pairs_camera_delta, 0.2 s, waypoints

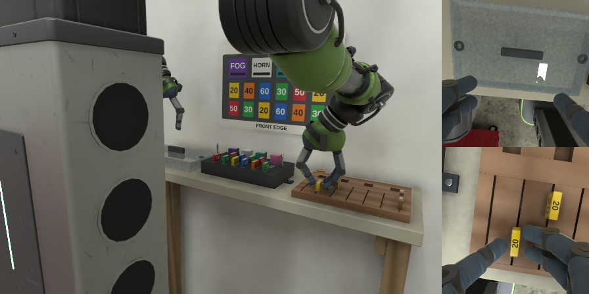R 238 80 694, 7 90 43, 94 9 -32, 16, tips 0 -17 145, 12 16 147, -12 17 147. L -179 -77 949, 0 97 25, 84 14 -53, 80, tips 0 50 145, 12 -48 147, -12 -48 147. Base. Camera 1118, 1 -98 -22

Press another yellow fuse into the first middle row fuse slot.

R: position x=+0 y=+0 z=+0 rotation rx=+0.0 ry=-0.5 rz=-0.1 grip=-1 thumb thumb_x=+0 thumb_y=+1 thumb_z=+0 index index_x=+0 index_y=+0 index_z=+0 middle middle_x=+0 middle_y=-1 middle_z=+0 | L: position x=+0 y=+0 z=+0 grip=+1 thumb thumb_x=+0 thumb_y=+0 thumb_z=+1 index index_x=+0 index_y=+0 index_z=+0 middle middle_x=+0 middle_y=+0 middle_z=+0 | base forward=+0 left=+0 turn_left=+0.0
